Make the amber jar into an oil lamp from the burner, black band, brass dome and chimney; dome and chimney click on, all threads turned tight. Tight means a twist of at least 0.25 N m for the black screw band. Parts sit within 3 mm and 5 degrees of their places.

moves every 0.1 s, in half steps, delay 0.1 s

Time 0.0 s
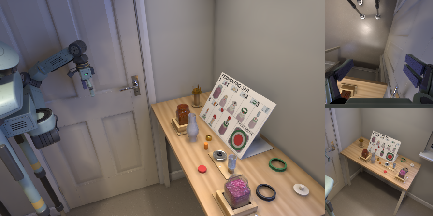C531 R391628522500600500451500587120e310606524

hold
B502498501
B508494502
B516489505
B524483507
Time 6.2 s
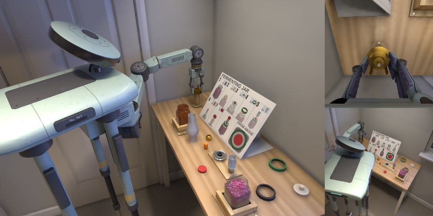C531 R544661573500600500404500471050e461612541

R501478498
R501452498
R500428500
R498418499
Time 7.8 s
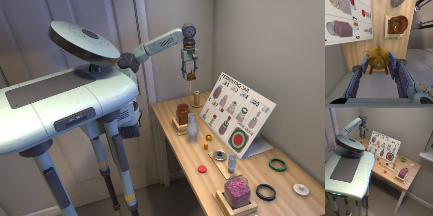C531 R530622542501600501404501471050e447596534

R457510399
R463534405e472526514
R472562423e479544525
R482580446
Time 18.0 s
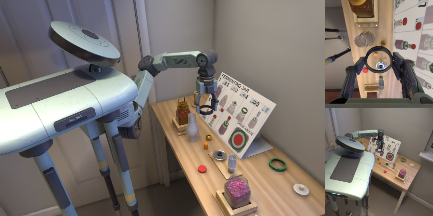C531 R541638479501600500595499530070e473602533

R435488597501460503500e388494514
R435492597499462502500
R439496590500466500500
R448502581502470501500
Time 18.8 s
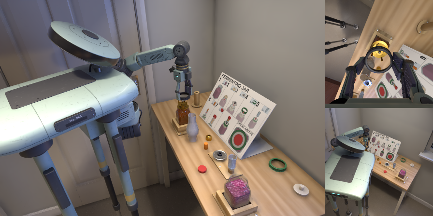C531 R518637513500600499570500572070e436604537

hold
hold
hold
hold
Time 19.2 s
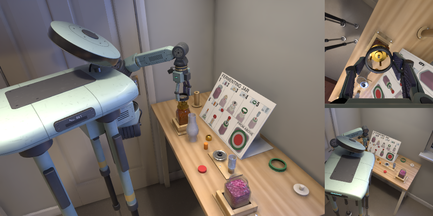C531 R518639514500600500566500575070e435605538

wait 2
R500516500
R501530498
R501538498
R500536500
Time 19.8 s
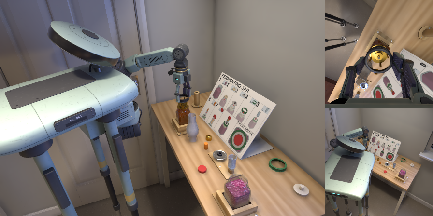C531 R518642514500600500566500575070e435606538

R500532500
R500528500
R500522500
R500516500
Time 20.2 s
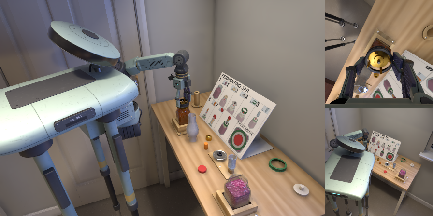C531 R518649514500600500566500575070e434609539

hold
R500502500
hold
hold
R500504500
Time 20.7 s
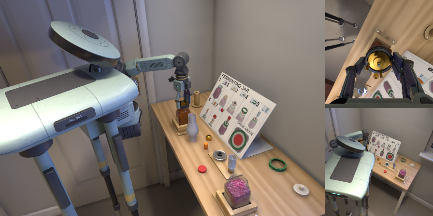C531 R518651514500600500566500575070e434610539

R500506500
R500508500
R500506500
hold
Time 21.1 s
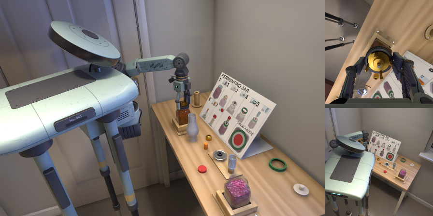C531 R518652514500600500566500575070e433610540

hold
hold
R500504500
R500506500
R500508500
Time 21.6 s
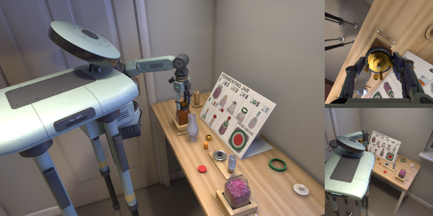C531 R518653514500600500566500575070e433610540

R500508500500504500500
R500506500500524500500e508524511
R500504500500550500500e507528513
R499506502498580499500e502514505
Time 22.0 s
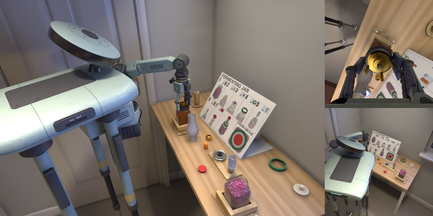C531 R518654514500600500574500568070e434612541

R499506502500600500500
R499506502500610500500e503516506
R502506501500612500500e504514505
R502506501500612500500e499504502
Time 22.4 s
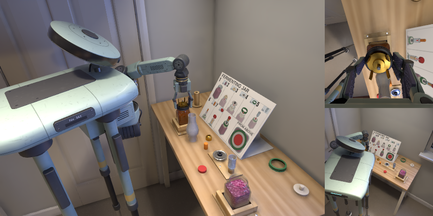C531 R518654514500600500600500503070e435616542

R502506501500610500500e496494498
R502506501500612500500e497500501
R502506501500612500500e499504502
R502506501498610499500e498502499
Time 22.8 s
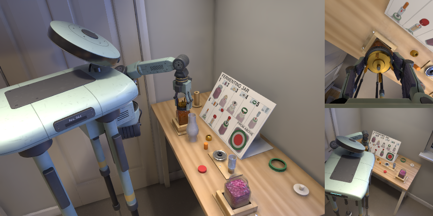C531 R518654514500600500573500431070e435615542

R502506501498612499500e499508502
R502506501500610500500e502504501
R502506501499612502500e503508504
R500506500499612502500e501506503
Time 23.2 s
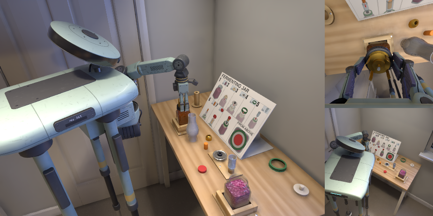C531 R518654514500600500502500400070e435616542

R500506500500610500500e497502501
R502506501498612499500e498498499
R502506501497614501500e498498499
R500506500499610502500e498498499
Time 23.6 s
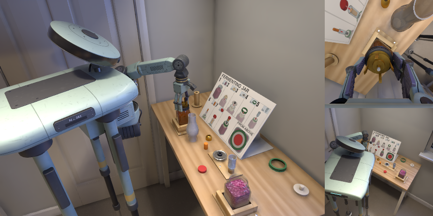C531 R518654514500600500430500428070e435616542

R500506500500612500500e504508502
R500506500499612502500e502502501
R500506500499612502500e504504502
R500506500499612502500e502502501
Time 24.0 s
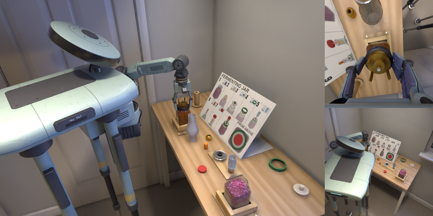C531 R518655514501600500400501499070e435616542

R500506500499612502500e502502501
R500506500499612502500e504504502
R500506500501612503500e503496499
R500506500502612501500e502502501
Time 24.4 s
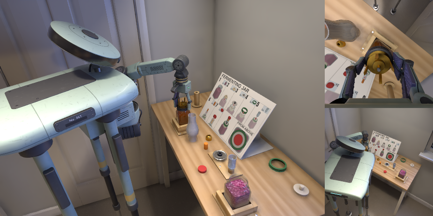C531 R518655514501600500429501571070e435617542

R500506500500610500500e502504501
R500506500502596501500e506512506
R500504500502574501500
R500504500502542501500
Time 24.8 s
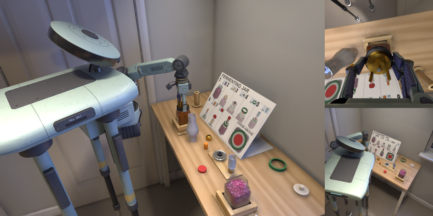C531 R518655514501600500493500600070e435618543

R500504500500516500500
hold
hold
R500500500
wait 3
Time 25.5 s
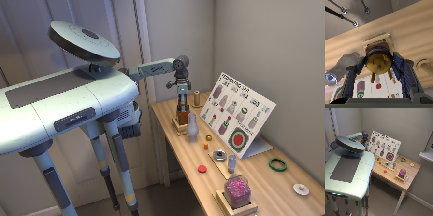C531 R518655514500600500506500600070e437620544

R500500500500500500510
hold
hold
hold
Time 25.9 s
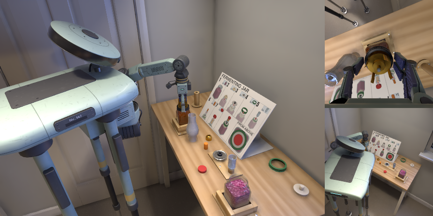C531 R518655514500600500506500600080e437620544

R500500500500498500500
R500500500502482501500
R500502500502460501500
R500502500500432500500
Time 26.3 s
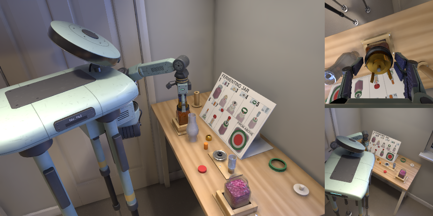C531 R518655514500600500497500600080e436619544

R499502502500412500500e478456481
R499500502500400500500
R500500500500398500497
R500500500500410500500e491480491
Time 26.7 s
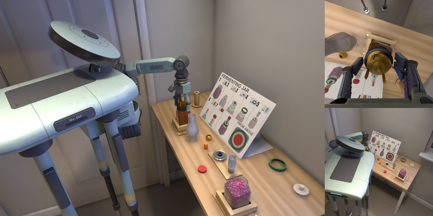C531 R518655514500600500439500579080e433611540

R500500500500428500481
R500500500500458500500e498498499
hold
hold
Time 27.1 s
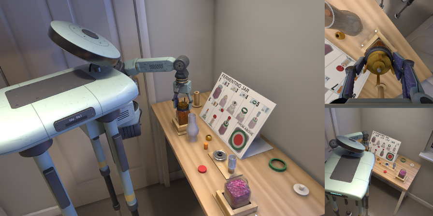C531 R518655514500600500411500545071e432607538

R500500500500514500500
R500500500500528500500
R500500500500544500500
R500500500500554500500
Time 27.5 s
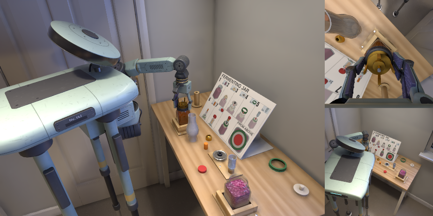C531 R518655514500600500418500557070e433609539

R500500500500558500500
R498500499500558500500
R498500499498548499500e507522508
R498500499500538500500
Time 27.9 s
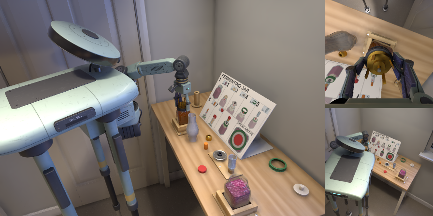C531 R518655514500600500447500585070e435616542

R500500500500530500500
R500500500500524500500e496496498
R500500500500522500500e491478491
R498500499500522500500
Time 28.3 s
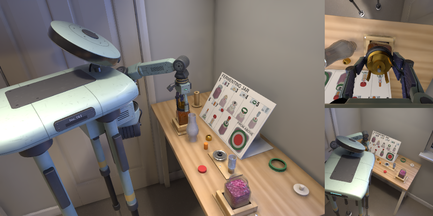C531 R518655514500600500466500594070e436617543

R500500500500522500500
R500500500499520502500e503506504
R500500500499522502500
R500500500500498500500
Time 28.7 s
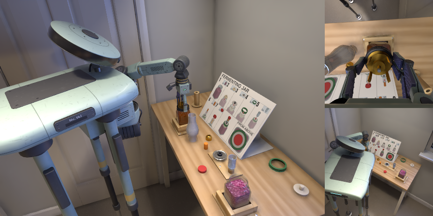C531 R518655514500600500479500598070e435616542

hold
hold
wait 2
R500500500500500500513
hold
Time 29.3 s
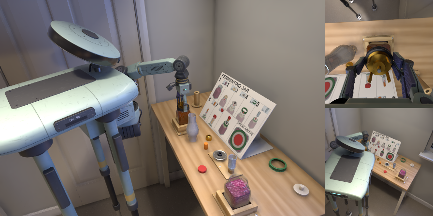C531 R518656514500600500477500597070e435616542

hold
hold
hold
hold
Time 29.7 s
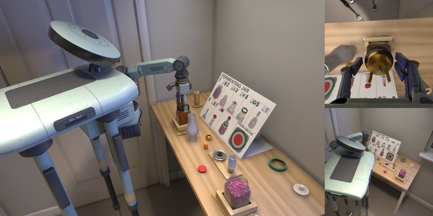C531 R518656514500600500477500597083e435616542

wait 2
R500482500
R504466500
R518464505
R535474510500500500495
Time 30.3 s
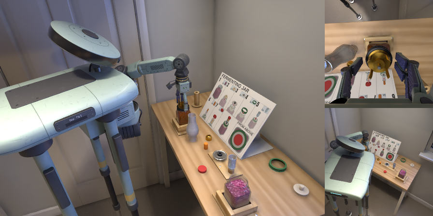C531 R518652514500600500477500597083e436614542

R560488515500494500500
R579500514500488500489
R587510495501484498500
R584518468501482498489
